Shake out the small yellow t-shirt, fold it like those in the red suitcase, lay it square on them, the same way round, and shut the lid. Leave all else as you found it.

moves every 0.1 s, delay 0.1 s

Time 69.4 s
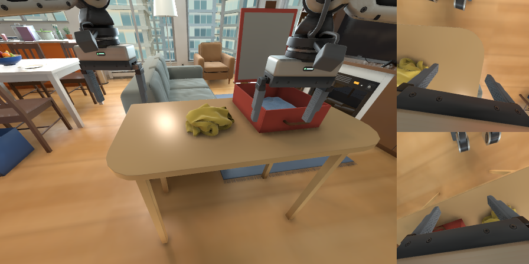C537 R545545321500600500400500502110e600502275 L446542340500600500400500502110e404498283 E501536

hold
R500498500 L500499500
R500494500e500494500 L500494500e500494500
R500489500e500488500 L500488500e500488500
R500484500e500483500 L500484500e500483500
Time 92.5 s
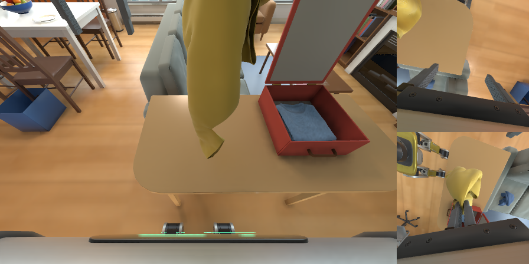C555 R511499320500600500450500587007e565473281 L444535342500600500400500500110e403491284 E500554

E500497
E500479
E500452
E500430
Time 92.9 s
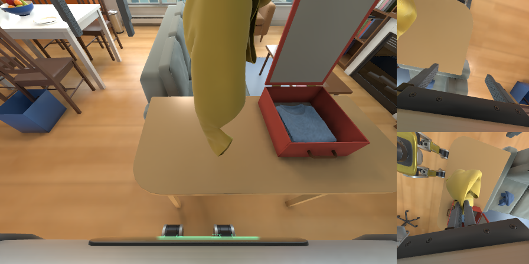C553 R511500319500600500450500587007e565474280 L444536342500600500400500500110e403492283 E500552

E500426
E500445
hold
hold
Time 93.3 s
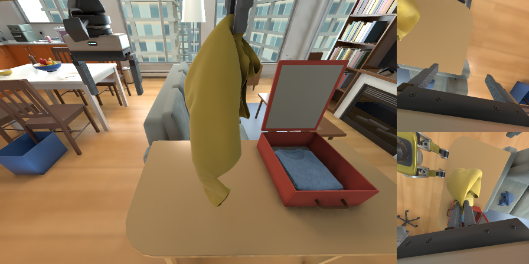C536 R511507316500600500450500587007e565480277 L444542339500600500400500500110e403499281 E500535

hold
hold
hold
hold
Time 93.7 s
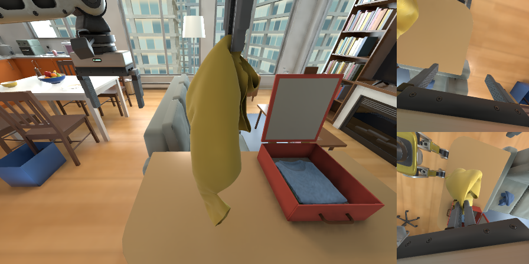C535 R511507316500600500450500587007e565481277 L444542339500600500400500500110e403499281 E500534

hold
hold
hold
hold
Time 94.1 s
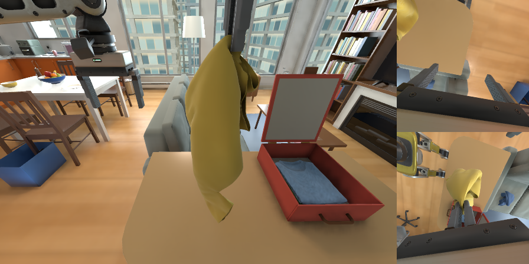C535 R511507316500600500450500587007e565481277 L444542339500600500400500500110e403499281 E500534

hold
hold
hold
hold
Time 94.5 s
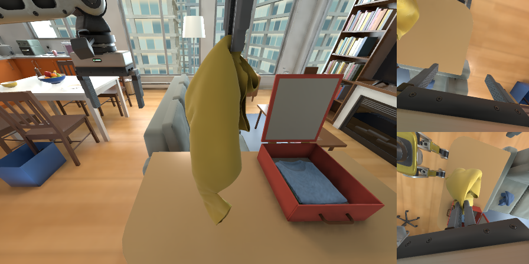C535 R511507316500600500450500587007e565481277 L444542339500600500400500500110e403499281 E500534

hold
hold
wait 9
L501502496496496496497
L503504492492492492500
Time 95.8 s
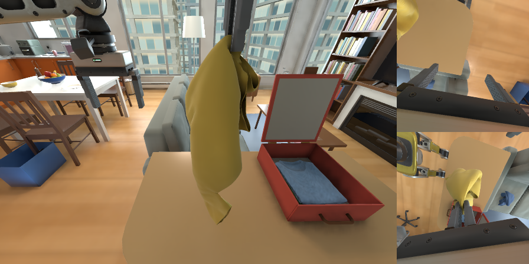C535 R511507316500600500450500587007e565481277 L444543338502600498400502498107e402500281 E500534

R499500500 L503505490491491491497
L503504490490491491494
L503503491490490490500
L503504491491490490497
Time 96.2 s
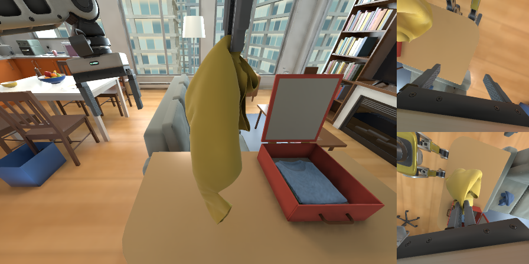C535 R511507316500600500450500587007e565481277 L445544334518597485403515482101e399503281 E500534

L503504491491491491500
L504503491490491491497
L504503491490491491500
L503503491491491491497
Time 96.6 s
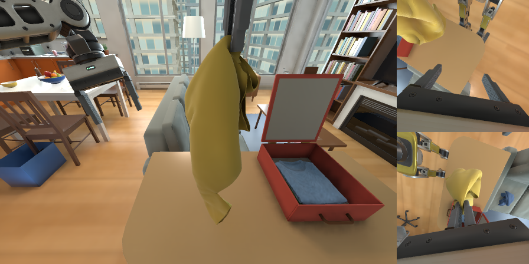C535 R511507316500600500450500587007e565481277 L447546329535590474410525464092e396507280 E500534

L503504491491491490500
L503503492491490490500
L503503492490491491500e491507494
L504502492491491491494
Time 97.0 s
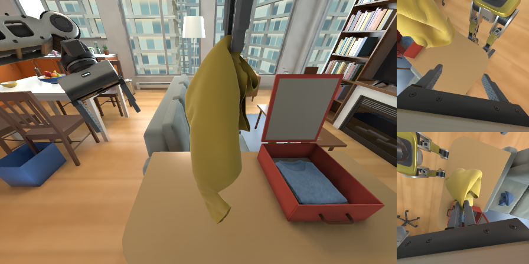C535 R511507316500600500450500587007e565481277 L448547326550581469419531450092e391511278 E500534

L504502492491491491500
L503502492491491490500
L503503493490491490500
L503502493490490491495e487518492
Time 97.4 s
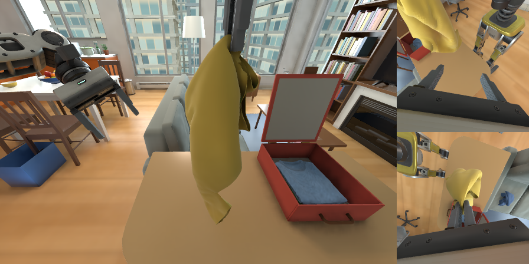C535 R511507316500600500450500587007e565481277 L450548323566568466432534435086e386516275 E500534

L503502493491490491500e486522491
L502502493491491491497e487521489
L502502493491491491500e489518490
L503502493491491490497e489519489
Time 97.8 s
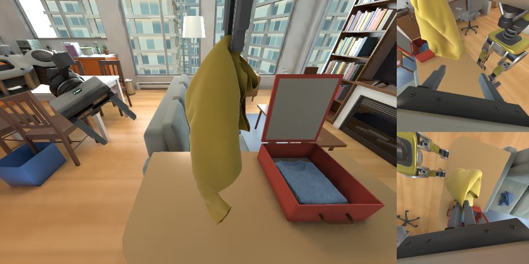C535 R511507316500600500450500587007e565481277 L451549320578553468447531421078e381525270 E500534

L503502493490491490500e489519487
L502502494490491491497e490519487
L502502494491491491500e490518485
L502502494491491490497e491515485
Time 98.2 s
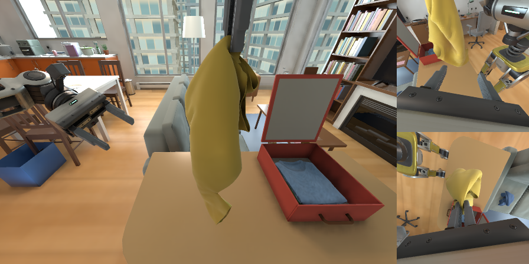C535 R511507316500600500450500587007e565481277 L452550317589537473463526411072e376533265 E500534

L502502494491490490500e491513484
Re498501499 L502502494491490491497e492517483
L502502494491491491500e494523483
L501501495490491491497e495525482
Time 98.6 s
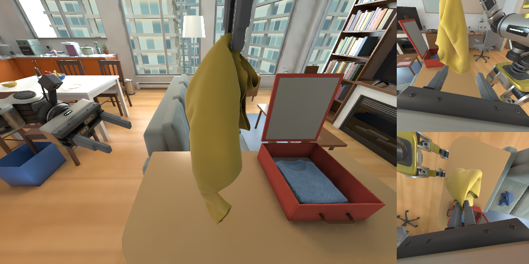C535 R511507316500600500450500587007e565480277 L453551314596521483479517404066e373541257 E500534

L501502495491491491500e496525481
L501503495492492491497e497523481
L501502495491492491500e498522481
L501502495491492491500e499522480
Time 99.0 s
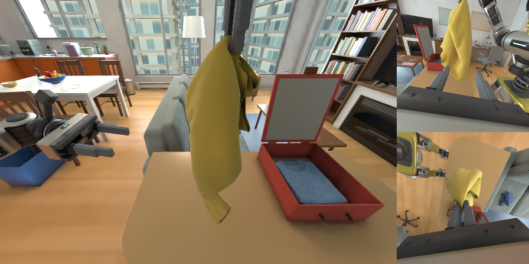C535 R511507316500600500450500587007e565480277 L454552312600504496495504400060e371551249 E500534

L500501497494494494500e500516485
L500500499497497497500
L500500500
hold
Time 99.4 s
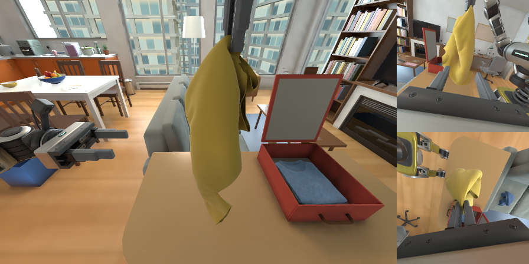C535 R511507316500600500450500587007e565480277 L454552311600500500500500400060e371555245 E500534

hold
hold
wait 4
R501499500500494500500e500499498 L500502500
R502499500500488500500e500497496 L501504501e502507500
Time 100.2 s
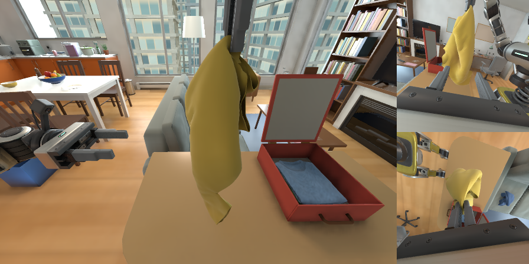C535 R511507316500600500447500585007e565480277 L453552312600500500500500400060e371555245 E500534

R501499500500486500500 L501504501e502509499
R501499500500486500500 L501504501e502508500
R502499500500486500500 L501504501e502507500
R502499500500486500500 L501504501e502507499
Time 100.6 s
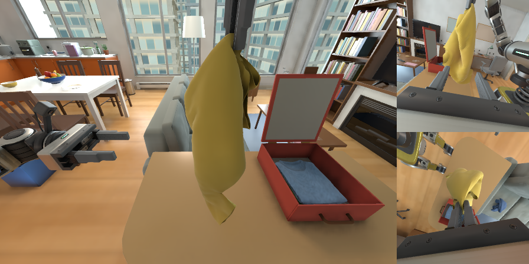C535 R512506316500600500430500572007e565480277 L454554312600500500500500400060e372558245 E500534

R502499499500486500500e502498498 L501504501e503507500
R502499499500486500500e501495495 L501504501e503508500
R501499500500486500500 L501505500e503508500
R501500500500486500500 L501504500e503508500
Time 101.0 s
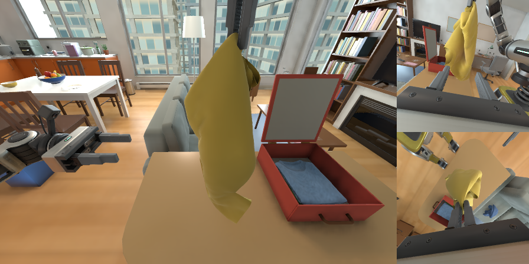C535 R513506316500600500417500555007e566480276 L454556312600500500500500400060e374562245 E500534

R502499500500486500500 L500504501e503507500
R502499500500487500500 L500504501e503507500
R501499500500487500500e500499498 L501504501e503508500
R501499500500486500500e499496495 L501504501501500501500e503508501
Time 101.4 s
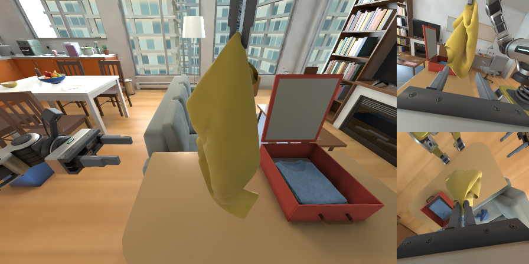C535 R514506316500600500406500534007e567480276 L455558313600500500500500400060e375565245 E500534

R501499499500486500500 L501504501e503508500
R502499499500486500500 L501504501500500500500e504508500
R502499500500486500500 L501504501e504508500
R502499500500486500500e500498498 L501505501e504508500
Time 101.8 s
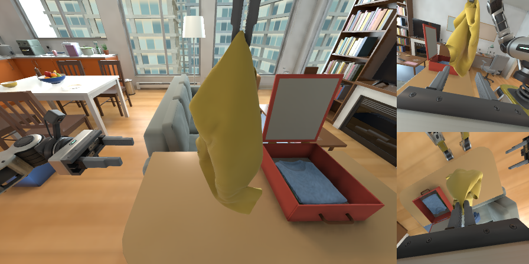C535 R514505316500600500401500516007e567480276 L455560313600500500500500400060e377569246 E500534

R502499500500487500500e499496495 L500504501e504508500
R501499499500487500495 L501504501e504508500
R501499499500486500500 L501504500e504507500
R502499500500486500500 L501504501e505508500
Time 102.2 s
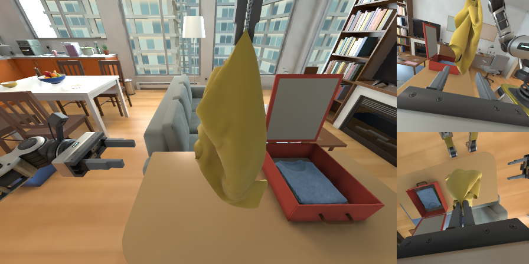C535 R515505315500600500400500495005e567479275 L455561313600500500500500400060e379572246 E500534

R502499500500486500500 L501504501e505508500
R502499500500486500500 L501504501e504507500
R502499500500486500500 L500504501e503505500
R501499500500486500500 L500504501
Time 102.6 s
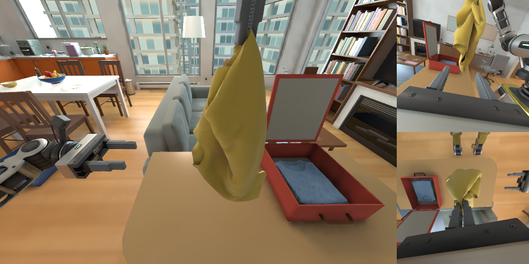C535 R516505315500600500403500474005e568480276 L456563314600500500500500400060e380575246 E500534

R501500500500486500500 L501504501
R501500500500487500500 L501504500
R501499499500492500500 L501503500
hold
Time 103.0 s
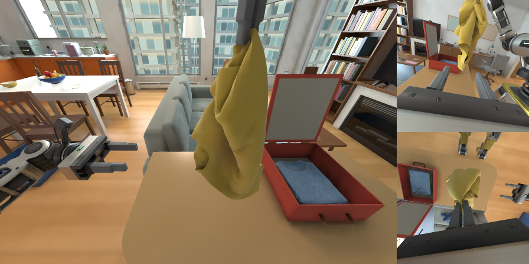C535 R516505315499600500409500458005e569481277 L456565314600500500500500400060e381576246 E500534

hold
hold
hold
hold
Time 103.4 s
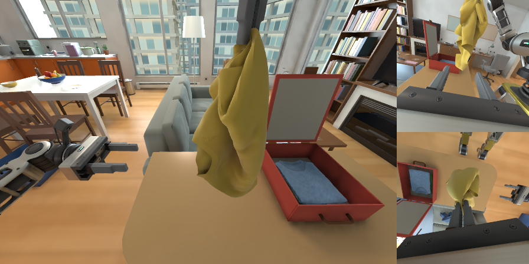C535 R516505315500600500409500458005e569481277 L456565314600500500500500400060e381576246 E500534

hold
hold
hold
hold
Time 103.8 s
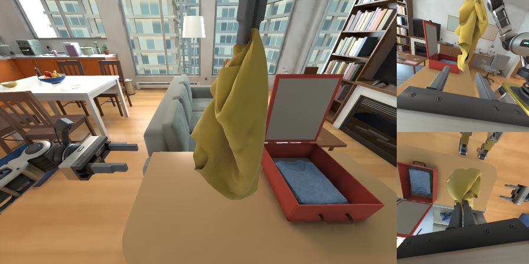C535 R516505315500600500409500458005e569481277 L456565314600500500500500400060e381576246 E500534

hold
hold
hold
hold
